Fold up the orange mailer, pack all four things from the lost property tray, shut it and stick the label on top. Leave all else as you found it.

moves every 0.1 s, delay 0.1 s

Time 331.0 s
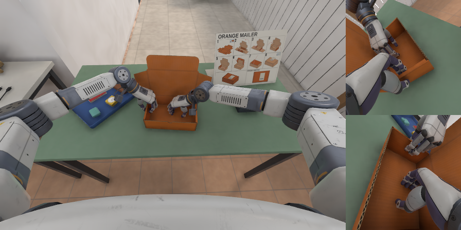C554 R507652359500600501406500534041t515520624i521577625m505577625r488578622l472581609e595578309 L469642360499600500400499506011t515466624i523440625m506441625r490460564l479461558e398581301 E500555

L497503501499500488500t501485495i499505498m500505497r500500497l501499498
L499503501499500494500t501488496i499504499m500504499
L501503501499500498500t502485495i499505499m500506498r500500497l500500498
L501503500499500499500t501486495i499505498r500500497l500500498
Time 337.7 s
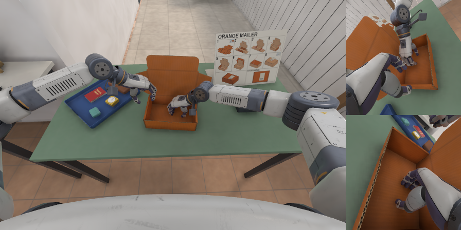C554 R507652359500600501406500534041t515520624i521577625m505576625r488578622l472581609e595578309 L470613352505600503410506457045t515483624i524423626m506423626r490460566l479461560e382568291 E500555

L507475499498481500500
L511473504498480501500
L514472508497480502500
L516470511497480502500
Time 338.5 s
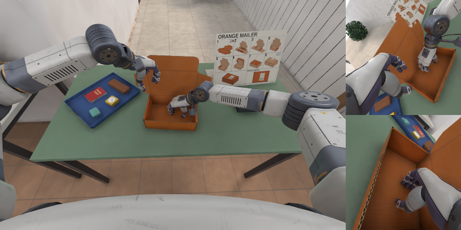C554 R507652359500600501406500534041t515520624i521577625m505576625r488578622l472581609e595578309 L479591356501600499443500418046t515484624i524423626m506423626r490460566l479461560e392557303 E500555

L516470513497480502500
L516470512497481503500
L516470512497481503500
L515471511497482502500
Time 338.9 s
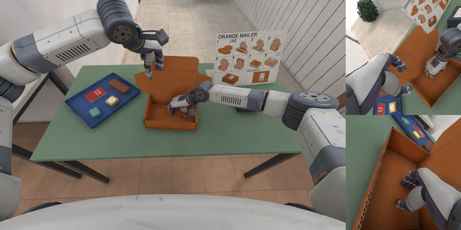C554 R507652359500600501406500534041t515520624i521577625m505576625r488578622l472581609e594578309 L484581359500600496464496407046t515484624i524423626m506423626r490460566l479461560e400551309 E500555

L510481508498488501500
L504493504499495501500
hold
L500501502
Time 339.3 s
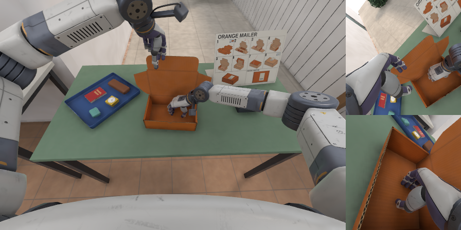C554 R507652359500600501406500534041t515520624i521577625m505577625r488578622l472581609e594578309 L488573362499600493481492402046t515484624i524423626m506423626r490460566l479461560e408545314 E500555

hold
Lt500501500i499498500m500500499
Lt500507501i498491501m500510495
Lt500517501i495481501m499523480
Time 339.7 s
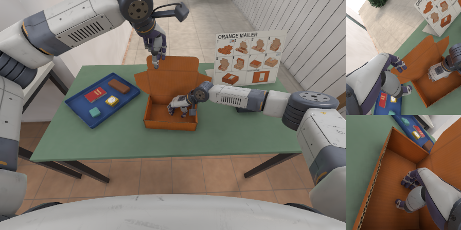C554 R507652359500600501406500534041t515520624i521577625m505576625r488578622l472581609e594578309 L488573362498600493480493402047t515484625i523421626m506424625r490460566l479461560e408545314 E500555

Lt501522500i494478499m500530463
Lt500520498i494483497m501521459
Lm501509472
Lm500501489
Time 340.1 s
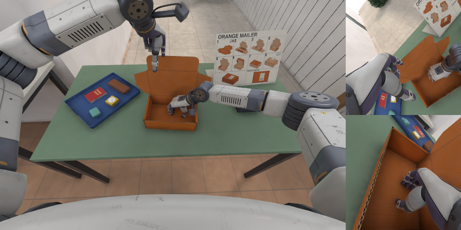C554 R507652359500600501406500534041t515520624i521577625m505576625r488578622l472581609e594578309 L488573362498600493480493402068t515509624i516397625m506456582r490460566l479461560e408545314 E500555

Lm500500496
Lt500501500
L500501503500499500500t500498501i499502501
L501502507
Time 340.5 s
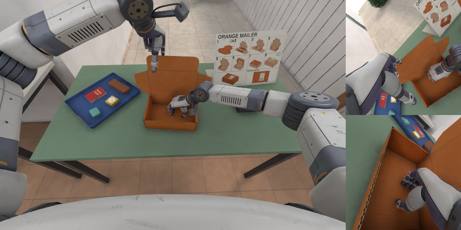C554 R507652359500600501406500534041t515520624i521577625m505576625r488578622l472581609e595578309 L488573362498600493480493402071t515512623i516395624m506456575r490460566l479461560e408545314 E500555

L502502510499498500500t500496501i499504501
L503502511i500503501
L503502511499498500500t500490502i500511502m500500499r500500499l500500499
L502502511499498500500t500496500i500504500m500500499r499500500
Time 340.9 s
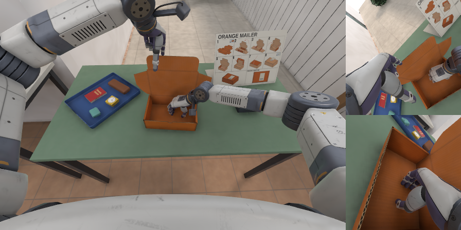C554 R507652359500600501406500534041t515520624i521577625m505576625r488578622l472581609e594578309 L489573365499600492482492402064t515507624i515400625m506456574r490460566l479461560e410545315 E500555

L502502511499498500500t500496500i500503500m500500501
L503502510499498500500t500499499i500500499m500500501
L503502510499498500500t500497500i500503500l500500501
L502502511499498500500t500496500i500503500r501500500
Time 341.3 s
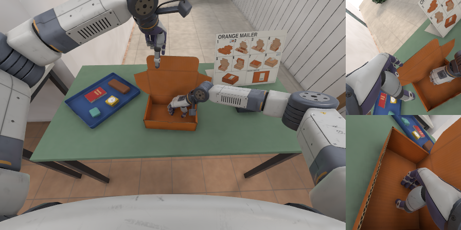C554 R507652359500600501406500534041t515520624i521577625m505576625r488578622l472581609e595578309 L490574368499600491485491402055t515501625i515406626m506456575r490460566l478461559e413545316 E500555

L502502511t500496500i500504499
L502502511499498501500t500496499i500503498l501500500
L503502511t500496496i500504494
L503502511499498500500t500495493i500504493
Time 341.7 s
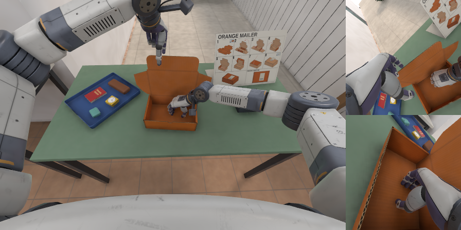C554 R507652359500600501406500534041t515520624i521577625m505576625r488578622l472581609e595578309 L490574372498599489488489401047t515496624i515411624m506456575r491460566l479461560e416545317 E500555

L503502510500498500500t500496493i500504492
L502502511500498500500t500497493i500504493e507495502
L502502511499498500500t500495491i500505493
L502502511499498500500t500494495i500503499
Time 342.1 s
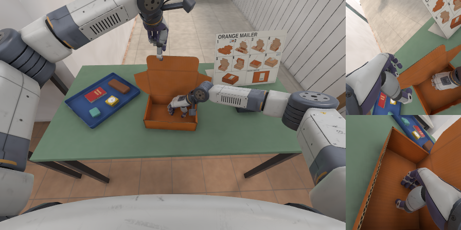C554 R507651359500600501406500534041t515520624i521577625m505576625r488578622l472581609e595578309 L491574375499599489490489401038t515490615i515418614m506456575r491460566l479461560e419543318 E500555

L503502510499498500500t500491498i501508499m500500498r499500498l500500498
L502502511t501496496i501504496m500500499r499500500l500501500
L502502511499498500500i501501495r500500501l500500501
L502503510499498500500i500499497m500500501l500500501
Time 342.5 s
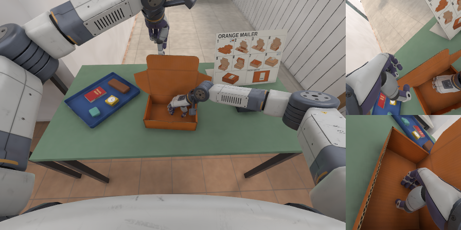C554 R507651359500600501406500534041t515520624i521577625m505576625r488578622l472581609e595577309 L492574379499599488492488401026t516482609i516425609m506456573r490460565l479461559e421543319 E500555

L502509508t500496499i500504499
L501518504t500496499i501506499m500500499r500500499l500500499
L501526500m500500501r499500500
L500529498t500497499i500503499m500500499r500500499
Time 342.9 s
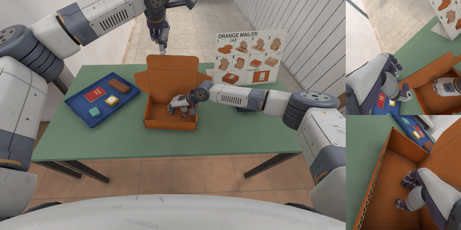C554 R507651359500600501406500534041t515520624i521577625m505576625r488578622l472581609e595577309 L492578381499599487494487401022t516479606i517428607m506456574r490460566l479461559e422546319 E500555

L500524499t501491498i501508498m500500497r500500497l501499498
Lt500501500i500501500m500499500r500500501l501500500
L500505501t500502501i499497501m500500502r500500501l500500501
Lm500500503
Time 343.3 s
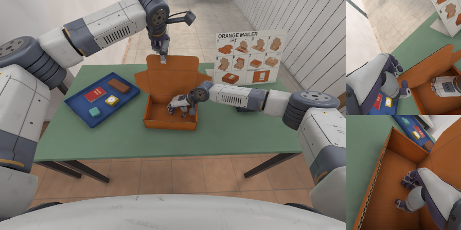C554 R507651359500600501406500534041t515520624i521577625m505576625r488578622l472581609e595577309 L492585380499599487494487401016t517476606i517433606m506456571r490460565l479461559e421549319 E500555

Lt501497501i501504501
Lt501495500i501505500
Li501505500
Lt500497499i500505500
